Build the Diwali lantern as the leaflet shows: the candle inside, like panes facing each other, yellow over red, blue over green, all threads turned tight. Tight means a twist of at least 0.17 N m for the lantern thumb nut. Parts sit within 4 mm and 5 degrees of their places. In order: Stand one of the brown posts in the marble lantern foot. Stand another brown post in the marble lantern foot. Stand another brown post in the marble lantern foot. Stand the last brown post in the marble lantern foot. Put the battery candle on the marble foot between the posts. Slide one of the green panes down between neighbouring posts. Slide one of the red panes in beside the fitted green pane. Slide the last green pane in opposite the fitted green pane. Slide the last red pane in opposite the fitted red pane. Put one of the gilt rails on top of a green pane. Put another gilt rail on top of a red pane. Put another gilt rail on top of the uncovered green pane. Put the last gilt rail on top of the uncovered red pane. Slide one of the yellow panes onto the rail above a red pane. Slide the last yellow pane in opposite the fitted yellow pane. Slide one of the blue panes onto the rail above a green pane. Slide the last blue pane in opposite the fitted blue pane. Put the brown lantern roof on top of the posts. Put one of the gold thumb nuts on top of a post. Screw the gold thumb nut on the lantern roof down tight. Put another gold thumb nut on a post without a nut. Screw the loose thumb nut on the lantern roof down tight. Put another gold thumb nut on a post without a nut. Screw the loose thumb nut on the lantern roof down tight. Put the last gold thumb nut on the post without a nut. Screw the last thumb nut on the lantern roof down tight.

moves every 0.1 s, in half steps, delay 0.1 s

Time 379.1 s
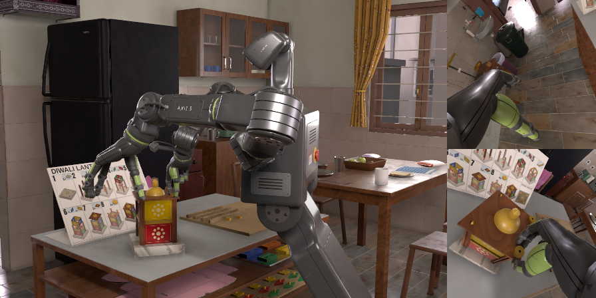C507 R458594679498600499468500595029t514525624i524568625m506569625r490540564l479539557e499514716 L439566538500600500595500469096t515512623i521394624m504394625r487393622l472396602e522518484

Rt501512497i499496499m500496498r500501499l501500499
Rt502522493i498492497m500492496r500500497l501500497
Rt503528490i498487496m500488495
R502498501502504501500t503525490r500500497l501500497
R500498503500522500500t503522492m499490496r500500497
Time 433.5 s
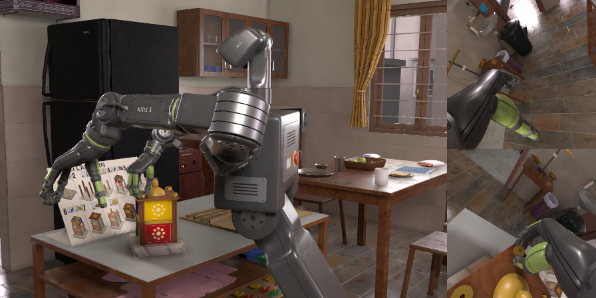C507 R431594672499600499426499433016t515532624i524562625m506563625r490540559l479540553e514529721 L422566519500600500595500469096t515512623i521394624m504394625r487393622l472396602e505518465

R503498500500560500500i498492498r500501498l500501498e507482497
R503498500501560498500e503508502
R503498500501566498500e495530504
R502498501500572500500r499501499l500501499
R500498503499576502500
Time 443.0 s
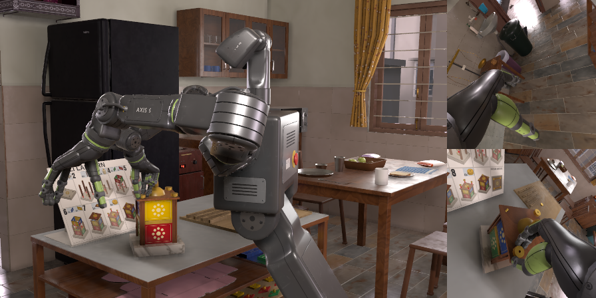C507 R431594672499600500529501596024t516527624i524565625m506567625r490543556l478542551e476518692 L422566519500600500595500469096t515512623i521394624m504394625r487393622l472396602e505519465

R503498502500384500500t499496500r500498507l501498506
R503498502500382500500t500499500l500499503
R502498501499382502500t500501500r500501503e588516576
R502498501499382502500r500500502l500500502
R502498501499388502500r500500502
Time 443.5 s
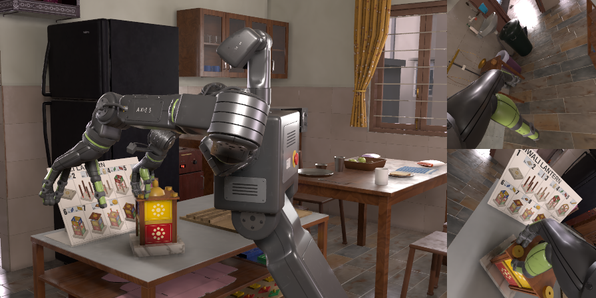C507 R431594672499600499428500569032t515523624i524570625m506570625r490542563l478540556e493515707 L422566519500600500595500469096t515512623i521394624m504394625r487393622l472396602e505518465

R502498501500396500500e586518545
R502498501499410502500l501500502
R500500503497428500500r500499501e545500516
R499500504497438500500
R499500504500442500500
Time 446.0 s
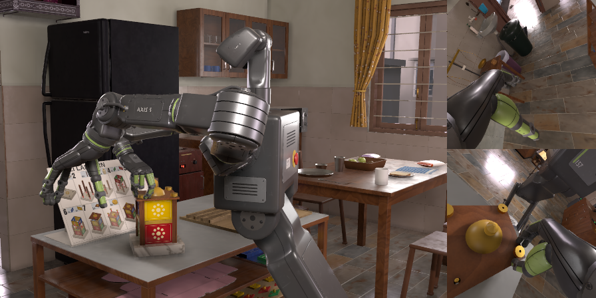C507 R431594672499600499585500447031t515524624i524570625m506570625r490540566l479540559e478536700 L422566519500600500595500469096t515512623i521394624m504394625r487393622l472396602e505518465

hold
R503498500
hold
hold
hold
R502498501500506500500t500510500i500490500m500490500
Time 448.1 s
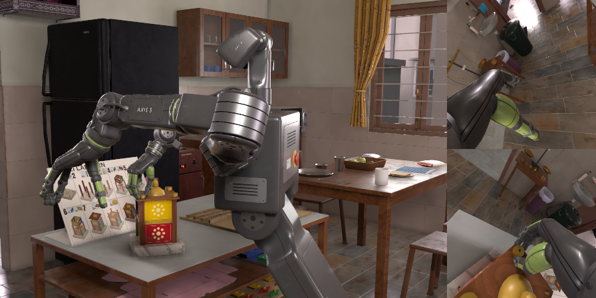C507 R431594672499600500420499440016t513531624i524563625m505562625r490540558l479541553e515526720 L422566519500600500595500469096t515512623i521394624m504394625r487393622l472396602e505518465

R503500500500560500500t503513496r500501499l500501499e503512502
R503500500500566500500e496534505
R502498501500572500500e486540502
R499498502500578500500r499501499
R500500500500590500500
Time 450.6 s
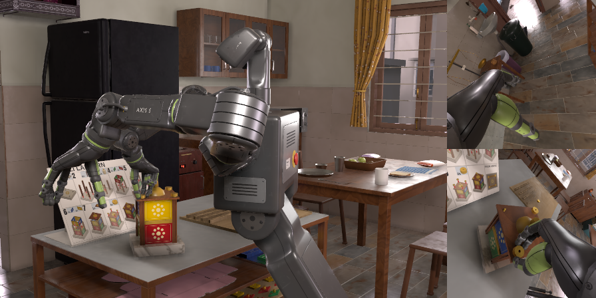C507 R431594671499600500536501593022t513528624i524565625m505565625r490543556l478542551e476517692 L422566519500600500595500469096t515512623i521394624m504394625r487393622l472396602e505518465

R503498502500390500500t502497500m501503500r500497505l501497504
R503498500499388502500t502500500i500502500r500498505l501499504
R502500501499388502500i499502500r500500504l500500503e580516570
R502500501500388500500r500501503l500500503e593540580
R503498502500390500500r500500502
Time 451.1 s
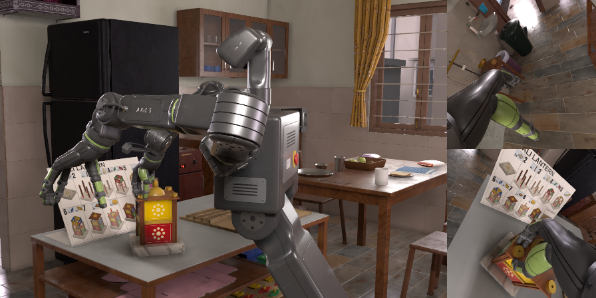C507 R431594671499600500438500578031t515524624i524570625m506570625r490540563l479540557e492515706 L422566519500600500595500469096t515512623i521394624m504394625r487393622l472396602e505519465

R503500502500392500500i500500501r500500502
R500498503499406502500i500499500l501500501
R500498503497422500500t500499500i500501500r500499501
R500500503498430499500t500500501i500499500r500499501
R500500503498434499500
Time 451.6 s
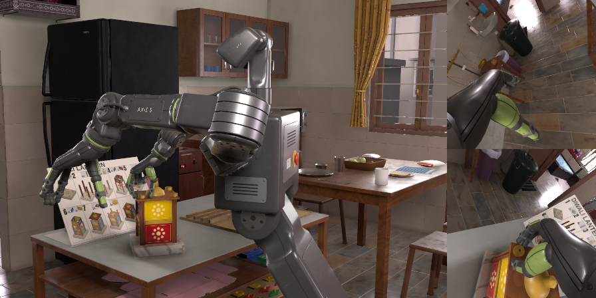C507 R432594672500600500400500497031t515524624i523571625m506570625r490541566l479539559e513522719 L422566519500600500595500469096t515512623i521394624m504394625r487393622l472396602e505518465

R498500503497440500500
R498500503499442502500e506532509
R499500504499442502500t499499500e502554511
R500500503499458502500
R500500503499482502500t498499500
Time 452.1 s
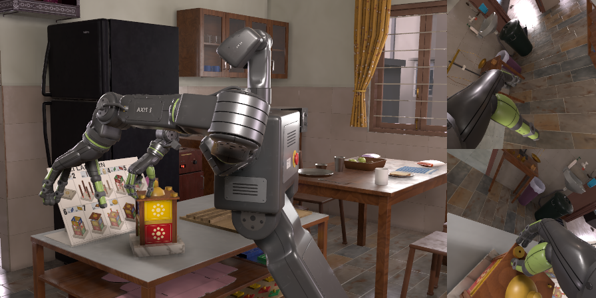C507 R431594672499600500418499443031t516524625i523570626m506570625r490540566l479539559e515528721 L422566519500600500595500469096t515512623i521394624m504394625r487393622l472396602e505518465

R502500501
Rt498499499
Rt499503500i500497500m500498501
R502500501500504500500t500506500i500494500m500491501
R502498501500510500500t500505500m500495500
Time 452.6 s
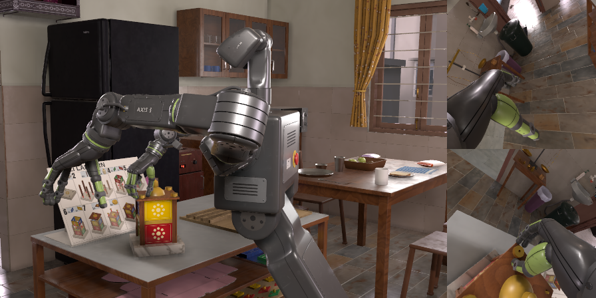C507 R431594672499600500423499437031t515524624i523570626m506570625r490540566l479539559e515529721 L422566519500600500595500469096t515512623i521394624m504394625r487393622l472396602e505518465

R502498501500520500500t500506500i500494500m500494500
R502500501500528500500t500505500i500495500
R503500500501540498500i500499500m500497500
R504500501501554498500t501505498i500497499m500497498r500500499e502508501
R503502502500562500500t503511496i499495498m499494497r500500497l500500498
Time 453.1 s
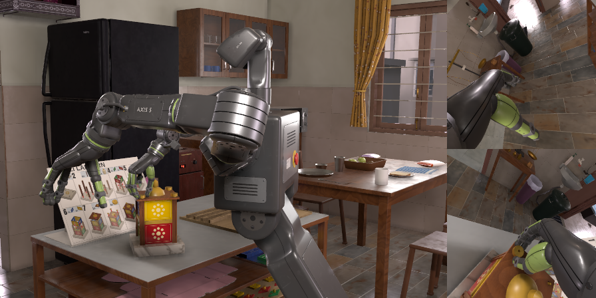C507 R431594672499600500411499455019t514529625i524563626m507563626r490540566l479539559e516527721 L422566519500600500595500469096t515512623i521394624m504394625r487393622l472396602e505518465

R502502504500570500500t503514495i499493497m499491496
R502500501500578500500t503514496r500500497l501500497
R500500503500586500500i499493498r500500497
R500500503500596500500r500500497l501501498
R500500503500606500500t506513496r500500497l500500498
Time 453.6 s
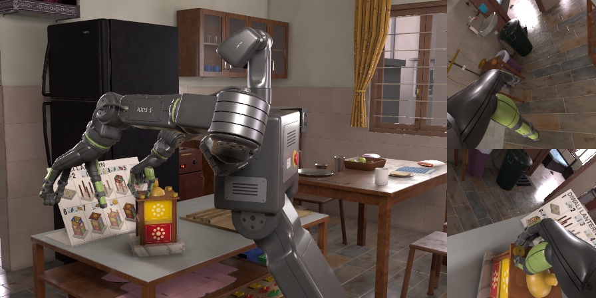C507 R431594672500600500402500521016t512532624i524562625m506563625r490540563l479539556e510529719 L422566519500600500595500469096t515512623i521394624m504394625r487393622l472396602e505518465

R502498501500610500500i498493498r500500497l500500498e403490450
R501498498500610500500
R501500498501610498500t511513496i497492497m500496498r500501497l500501498e411500438
R501500498501604498500e426486439
R500498497501578498500t512512497i498491497m501500500l500501498e447470447
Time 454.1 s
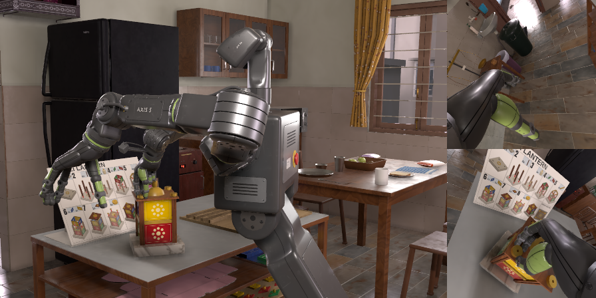C507 R432594672499600499465500594011t509533623i524562625m506557623r490540559l479540553e487528707 L422566519500600500595500469096t515512623i521394624m504394625r487393622l472396602e505518465

R498498499500552500500t513511497i498492498m500499500r500501499e468472462
R499498502498540499500t513511497i498490497l500501499e478480472
R500498503498538499500
R499498502497538500500r499501499l500501499e484488478
R496500502497544500500e481480472
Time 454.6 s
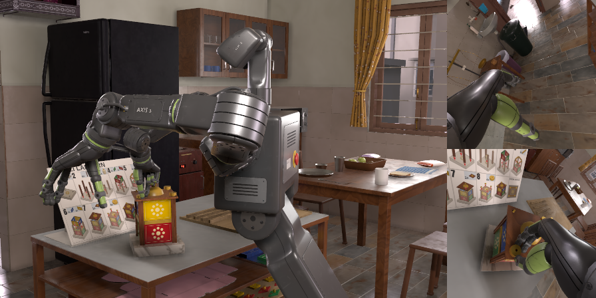C507 R432594671499600501517499599011t512533623i524562625m506556623r491541557l478541551e478523697 L422566519500600500595500469096t515512623i521394624m504394625r487393622l472396602e505518465

R493500503499570502500t511512497i498492498r499501499e475478462
R493498503499586502500r500502499e474476457
R493498503499560502500
Rt505512497i500493498m500498500r500501500
Rt505510497
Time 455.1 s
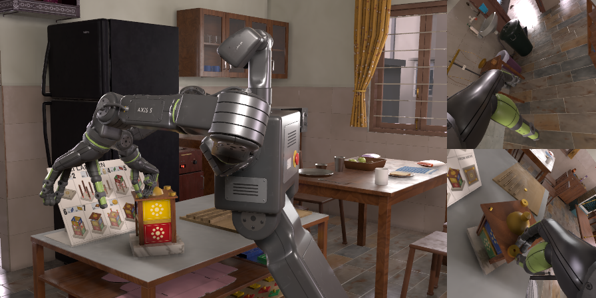C507 R432594670500600501566500575006t511536623i522559625m506555623r490543555l478542551e473519689 L422566519500600500595500469096t515512623i521394624m504394625r487393622l472396602e505518465

Rt505509498
R494500508t505505499i499495499m500501501
Rt505502500i500497499m500502501
R499500502500500500500l500500501
Rr500500501
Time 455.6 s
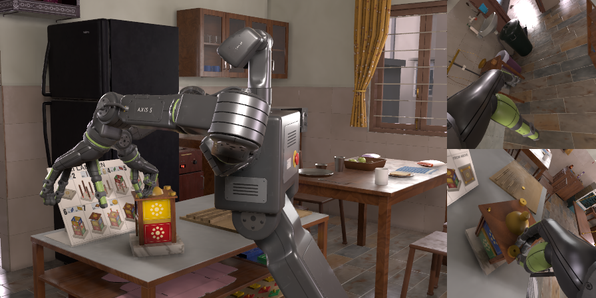C507 R432594671500600501567500574005t510536623i523559625m506555623r490543556l478542551e473519689 L423566519500600500595500469096t515512623i521394624m504394625r487393622l472396602e505518465

hold
Rt505504499r500499501l501499501
R499500504497498500500
R495500506496490502500t505499500i499500500m500504501r500499502l501499502
R494500508496474502500t504492501i500507500m501510501r500499504l501499504
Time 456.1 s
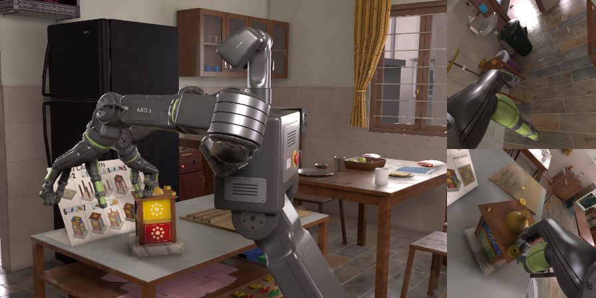C507 R433594670500600501567499575006t511536623i524559625m506556624r490542557l478541552e473519689 L422566519500600500595500469096t515512623i521394624m504394625r487393622l472396602e505518465

R494500508499444502500t504489502i500510501m501513502r500498508l501498506
R495500506499416502500t505489502i500510501m500510501
R498500503497400500500t506492501i500508501r500499505l500499504e534472527
R502500501498390499500t502497500i500504500
R504500501500388500500m500501500
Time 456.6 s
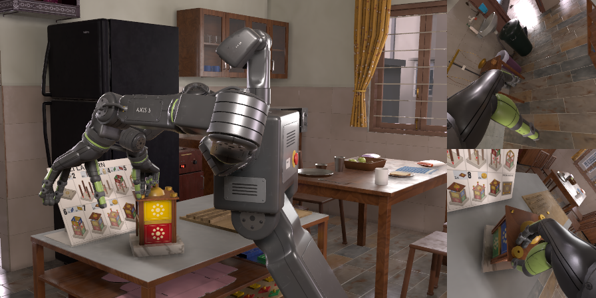C507 R431594672499600500514500599030t515524625i523569626m506569625r490540565l479539559e478514694 L422566519500600500595500469096t515512623i521394624m504394625r487393622l472396602e505518465

R506500499497388500500t499501500e573510570
R503500500497386500500i501499500
R502500501499388502500e595540576
R502500501500390500500
R500500503500396500500i500499500
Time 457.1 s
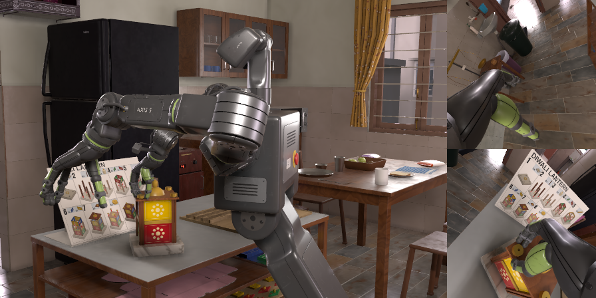C507 R431594672499600500420500560032t515523625i524571625m506569625r490540566l479539560e498517711 L422566519500600500595500469096t515512623i521394624m504394625r487393622l472396602e505518465

R500500503497410500500
R502500501497424500500e547502517
R500500503497430500500
R499500504497436500500
R496500505497442500500t498499500e510526510
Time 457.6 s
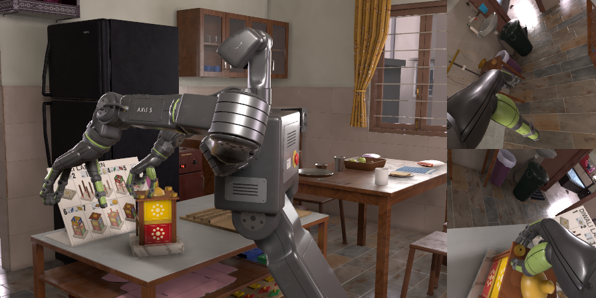C507 R432594671500600500402500481030t516524625i524570625m506569625r490540566l479539560e514520719 L422566519500600500595500469096t515512623i521394624m504394625r487393622l472396602e505519465

R496500505499444502500e503552512
R499500504499444502500e503558512
R500500503499460502500
R502500501
Rt498499499
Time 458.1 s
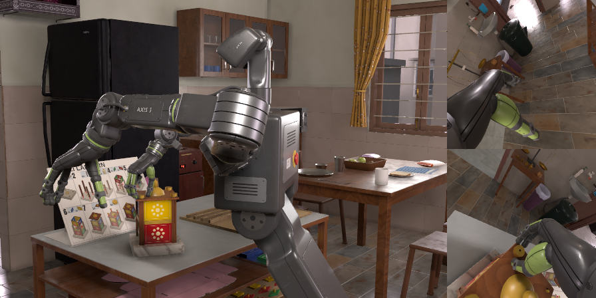C507 R431594672499600500422499437031t515524625i524570625m506569625r490540566l479539560e515530721 L422566519500600500595500469096t515512623i521394624m504394625r487393622l472396602e505518465

hold
hold
hold
R502498501500506500500t501508501i500495500m500495500
R499498502500514500500t501510501
R499498502500524500500i500495500m500495500
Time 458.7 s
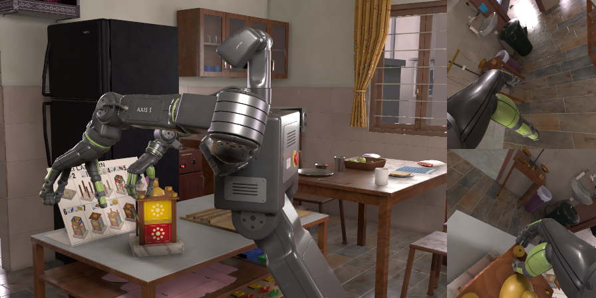C507 R431594672499600500422499438030t514524624i524569625m506569625r490540566l479539560e515530721 L422566519500600500595500469096t515512623i521394624m504394625r487393622l472396602e505518465

R502500501500532500500i500495500m500495500
R503500500501544498500t501502500i499499500m500499500
R503500500501556498500t502507498i499497499m500497499r500500499l500500499e503508502
R503502500500564500500t503513496i498494498m500495497r500500497l501500497
R502500501499574502500t503516495i499492498m500493497
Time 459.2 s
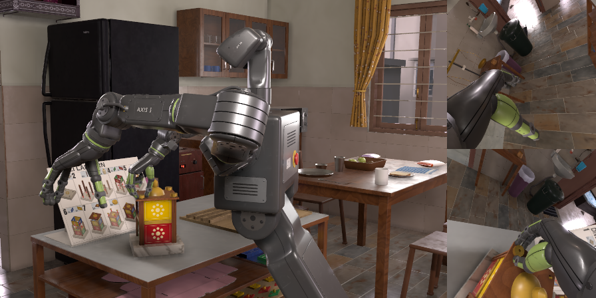C507 R431594672500600500405500468019t514531625i524565626m506564626r490540566l479539560e516529721 L422566519500600500595500469096t515512623i521394624m504394625r487393622l472396602e505519465

R502500501500580500500t505514495i499492498r500500497
R500500500500588500500t506515496i499491498m499491497r500500497l501500497
R500500500500598500500t509514496
R502498501500496500500t510515496r500500497e503498500
Ri497494498m500492497r500500497l500500498e538502515
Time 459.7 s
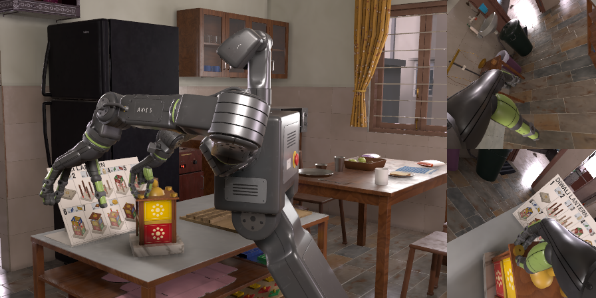C507 R431594672499600499410500544015t510533624i525562625m506564625r490540561l480539555e505530717 L422566519500600500595500469096t515512623i521394624m504394625r487393622l472396602e505519465

hold
hold
Rt504515495i498491497r500501498l500501499
hold
Rt503513496i498492498m500494498
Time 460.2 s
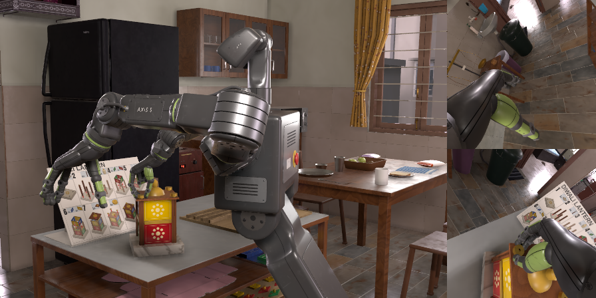C507 R431594672499600499403500524015t515533624i524564625m505563625r490540558l479539553e510530719 L422566519500600500595500469096t515512623i521394624m504394625r487393622l472396602e505518465

R499500502500492500500t501506498i499497499m500497499r500499500
R497500500500480500500t500499500i500501500m500501500r500499501l500499501
R499500502500460500500t500498500i500503500m500503500
R502502501500438500500t500496500i500505500m500505500e531494508
R502500501499438502500t500493500i500507500m500507500r500500502l500500502
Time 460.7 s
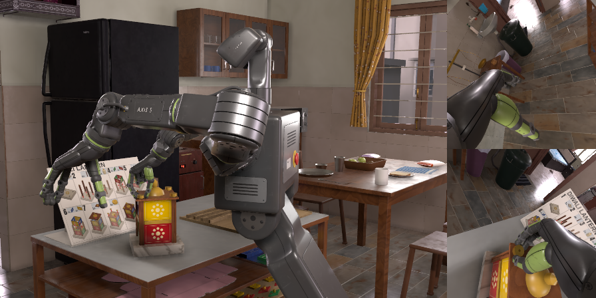C507 R431594672500600500400500508019t515530625i524565625m505564625r491540558l479539553e512530720 L422566519500600500595500469096t515512623i521394624m504394625r487393622l472396602e505518465

R500500503499466502500t499492500i500504500m501506500l501499502
R499500502499490502500t499493500i499501500m501502500r500501504l500501504
Rt499495500l500500504
Rr500500503
Rt499509500i500491500m500491500r499500504l500500503
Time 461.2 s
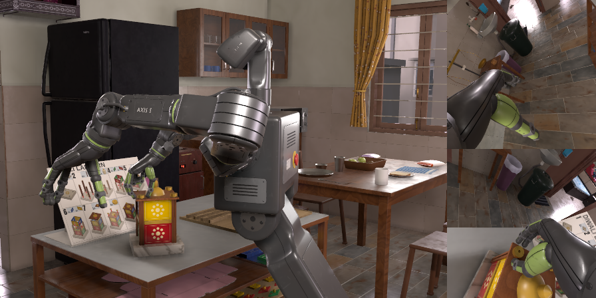C507 R430594672499600499402499480031t515523624i524570625m506570625r491540562l479539557e515529721 L422566519500600500595500469096t515512623i521394624m504394625r487393622l472396602e505519465

Rt500505500i500498500m500498500
Rt501515497i499494498m500494498r500501500l501501499
R502500501t502516496i499494498m500494498r500500497l501500497
Rt501515496i499493498m500493498r500500497l501500497
Rt501514496i500493498r500500497l500500498
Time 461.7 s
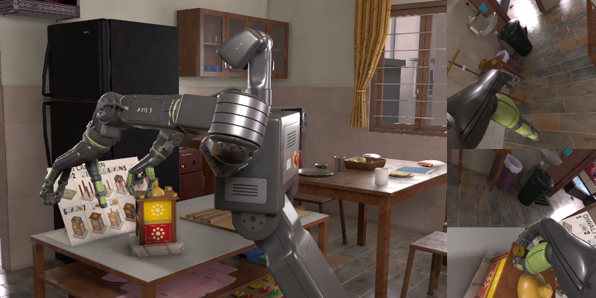C507 R431594672499600499402499480018t515531623i523564624m506564624r490540564l479539558e516530721 L422566519500600500595500469096t515512623i521394624m504394625r487393622l472396602e505519465

R500498500500508500500t501515496i499492498m500494498r500500497l500500498
R500498500500528500500t502516495i499492498l500500498
R500498500500544500500t502518494i499491498m499493497r500500497l501501498e480492493
R500498500500546500500t504518494m499492497l501501498
R500498500500544500500t505520493m499491496r500501498l500501498
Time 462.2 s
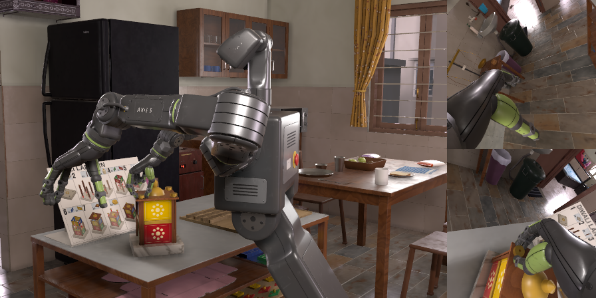C507 R431594672499600499400499498017t513531624i524562625m506563625r490540560l479540555e514529720 L422566519500600500595500469096t515512623i521394624m504394625r487393622l472396602e505519465

R500498503502540501500t506518494m500491497r500501498l500500498
R500498503502538501500t505519494m500490496l500501498
R500498503500536500500t506522492i498492497m500488495r500501498
R500500503500530500500t507524491i498492497m499487494l500501499
R503500502500520500500t508525490i498492497m499486494r499501499
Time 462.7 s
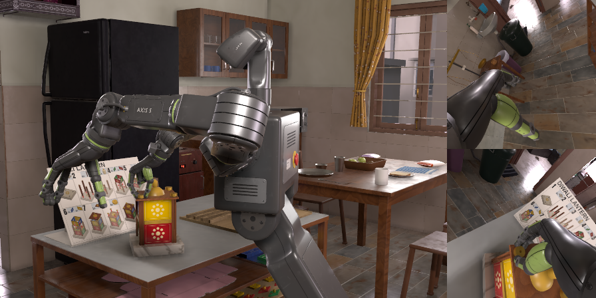C507 R431594671499600500406499534015t512532623i524560624m507564625r490541557l479541552e507529718 L422566519500600500595500469096t515512623i521394624m504394625r487393622l472396602e505519465

R503498502500514500500t509526490i498492497r499502499e489494495
R502498504500512500500t510525490i498491497
R500498503500512500500
R502500501500510500500
R502500501500510500500
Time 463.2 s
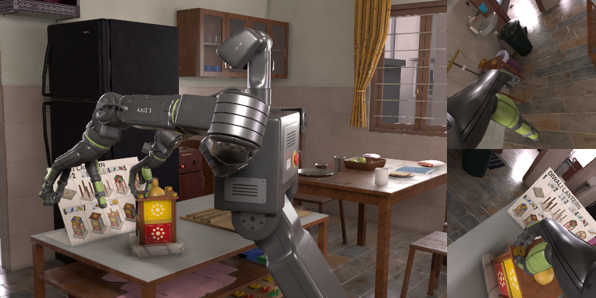C507 R431594671498600500412499548014t511533623i524560624m506564625r490543556l478542551e503528716 L422566519500600500595500469096t515512623i521394624m504394625r487393622l472396602e505519465

R502498504498512499500t511525490
R502498504498512499500
R500500503501512498500
R502500501500512500500t512525490i497490496m499485493
R503498502500512500500
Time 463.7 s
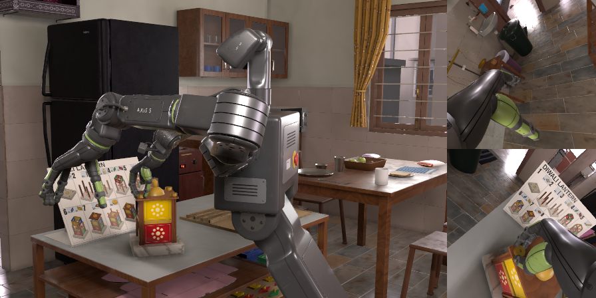C507 R431594671499600499417500556014t512533623i525560624m506564625r490543556l478542551e501528715 L422566519500600500595500469096t515512623i521394624m504394625r487393622l472396602e505519465

R502500504500510500500
R500500503500512500500
R503498502500512500500e489492492
R503498502500512500500
R502498504500512500500
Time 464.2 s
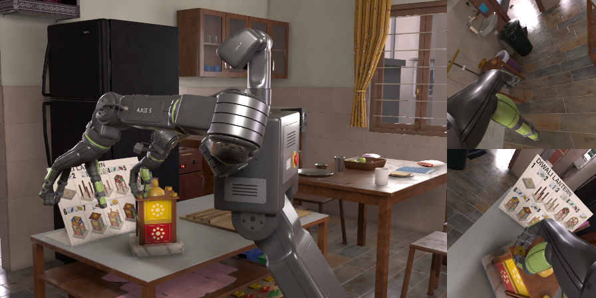C507 R431594671499600499423500564014t515532623i524560624m505564624r490543556l478542551e498527714 L422566519500600500595500469096t515512623i521394624m504394625r487393622l472396602e505519465

R502500504500512500500
R503500502500510500500
hold
hold
R502498504500502500500t509522492i498491497m500488495
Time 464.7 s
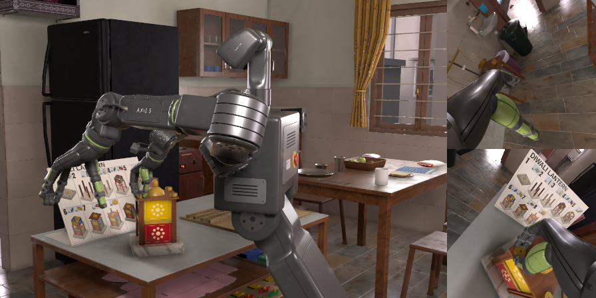C507 R431594671499600499428500569014t515532623i524560624m505564624r490543556l478542551e496527713 L422566519500600500595500469096t515512623i521394624m504394625r487393622l472396602e505519465

Rt504509497i499496499m500495498
R502496504t500499500i500501500m500501500
R502496504500502500500t500497500i500503500m500503500
R502496504t500496500i500505500m500504500
Rt501492500i500509500m500508500r500498504l500499502
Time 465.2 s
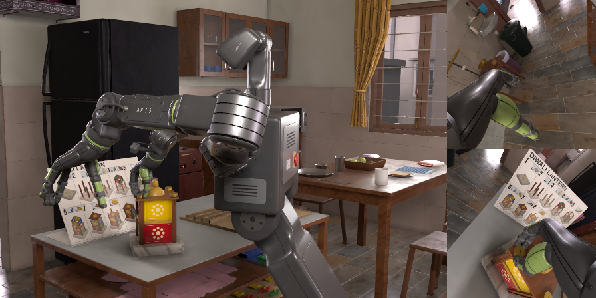C507 R431594672499600499429500570019t514530624i525562625m506565625r490543556l478542551e496527713 L422566519500600500595500469096t515512623i521394624m504394625r487393622l472396602e505519465

Rt501492500i499509500m500504500r500499503l501498505
Rt501495501i499506501m501502501r500498507l500499504
R503498500500498500500t500500501m501501501r500499508l501499506
R503500500500488500500t501509499i499497500m500498500r500499505
R503502500500474500500t500503500i500498500m500498500r500500503
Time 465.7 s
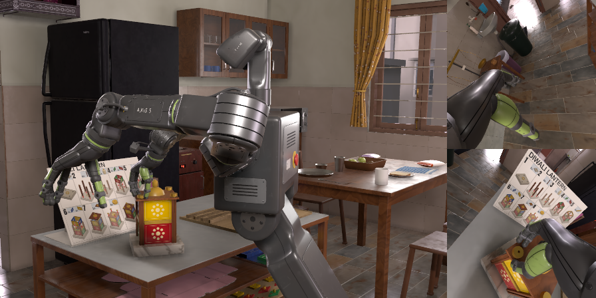C507 R431594672499600500428500570035t515522624i524572625m506571625r490541563l478540556e496527713 L422566519500600500595500469096t515512623i521394624m504394625r487393622l472396602e505519465

R503502502500450500500t501509498i500496499m500495498r500500499
R503500502500426500500t499497500i500500501m500499500r500500501e565508532
R503498502499416502500
R503496502499420502500t499495501i500501500m500502501
R502498501499450502500t500498501e535498510
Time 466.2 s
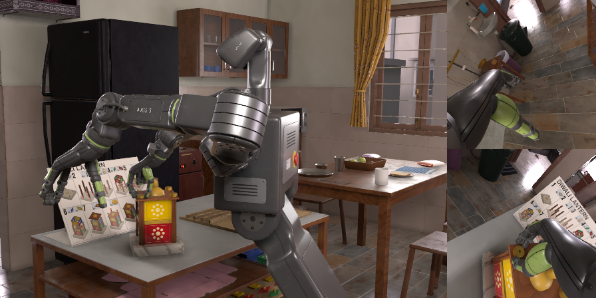C507 R431594672500600500403500525028t515526624i524569626m506568625r490541566l479539559e508529719 L422566519500600500595500469096t515512623i521394624m504394625r487393622l472396602e505519465

R500498500499482502500
hold
hold
R502498501
Rt500506500i500495500m500494500
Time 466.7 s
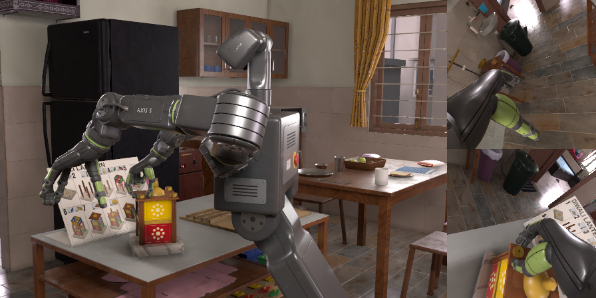C507 R431594672499600500400499503030t515524625i524569625m506569625r490541566l479539559e513528720 L422566519500600500595500469096t515512623i521394624m504394625r487393622l472396602e505519465

Ri500490500m500490500
Rt500506500m500495500
Rt500505500i500496500m500495500
Rt500506498i499499499m500498499
Rt502517495i499494498m500493497r500500497l500500498
Rt503526490i498488496m499489495
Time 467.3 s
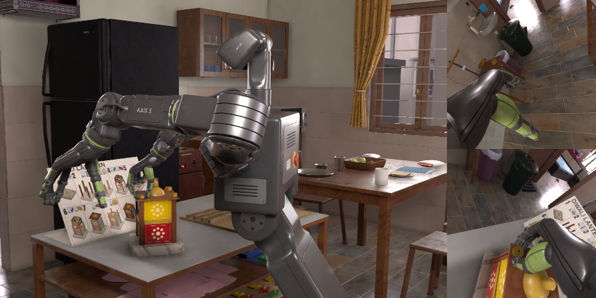C507 R431594672499600500400499503018t515529625i524563625m506562626r490541566l479539559e513528720 L422566519500600500595500469096t515512623i521394624m504394625r487393622l472396602e505519465

Rt503524491m499489495r500500497l501500497
R500498500500502500500t502518494i498491497m500492496r500500497
R500498500500522500500l501501498
R502498501500542500500r500500497l500500498
R503498500500546500500r500500497l500500498
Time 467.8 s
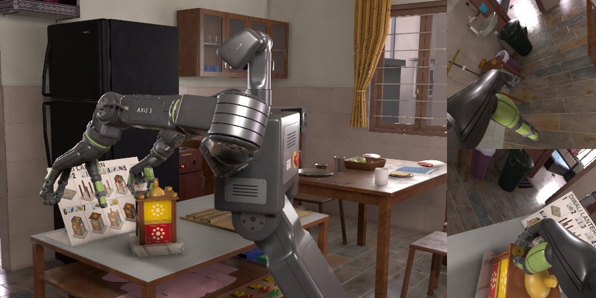C507 R431594672499600499401499514016t513531624i523562625m507562625r490540561l479540556e512528720 L422566519500600500595500469096t515512623i521394624m504394625r487393622l472396602e505519465

R503498500500544500500t505519494i499491497m499490496l500500498
R502498501500542500500t508521492i498490496m499488495r500501497l500501498
R502498501500538500500t510524491i498489496m498486494l500501498
R502498501500526500500t511526490i498489496m498485493r500501498l500501498
R503498502501516498500t512526490r500501498
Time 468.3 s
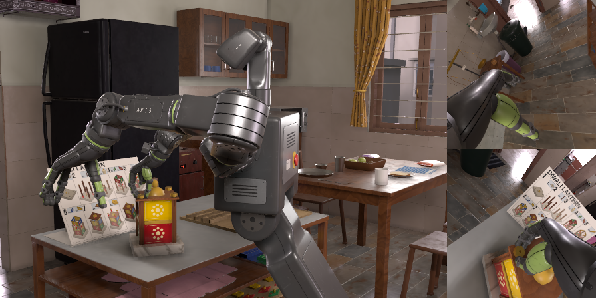C507 R431594671499600499413499550016t509531623i524560624m506563625r490541558l478541552e504528717 L422566519500600500595500469096t515512623i521394624m504394625r487393622l472396602e505519465

R503498502500512500500t513526490l500501499
R502498501500512500500e487492493
R502498501500512500500
R502498501500512500500
R502498501500520500500
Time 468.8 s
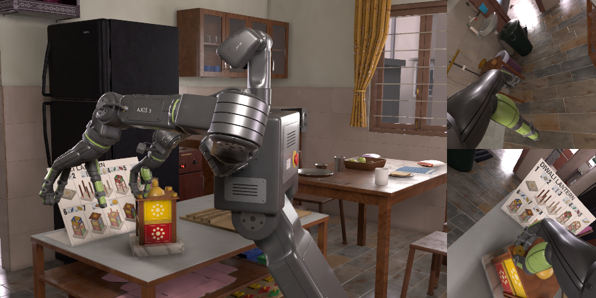C507 R431594671499600499419499559014t515532624i525561624m505562625r490542556l478542551e500527715 L422566519500600500595500469096t515512623i521394624m504394625r487393622l472396602e505519465

R503498502500526500500
R503498502500518500500
hold
hold
R503498502500500500500
hold
